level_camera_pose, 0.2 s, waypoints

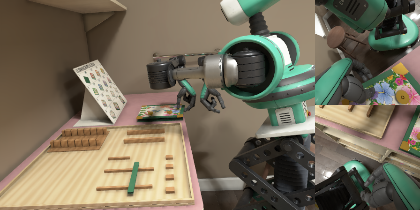R 244 322 1082, 60 67 -43, -76 64 -6, 4, tips 16 33 124, 16 60 125, 6 44 75, -10 40 66, -22 39 59. L 97 352 1236, -42 91 3, -91 -42 5, 21, tips 15 -29 125, 24 -64 126, 6 -66 125, -10 -41 66, -21 -39 60. Base. Camera 385, -2 26 97, 100 7 0
R561581520560567457424564494004t500500500i500500500m500500500r500500500l500500500 L524588559458591503409458505021t500500500i500500500m500500500r500500500l500500500 B500500500

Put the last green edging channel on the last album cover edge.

R561581520560568457424565496004i500501500 L527588562458591503410458506021t500501500m500500501
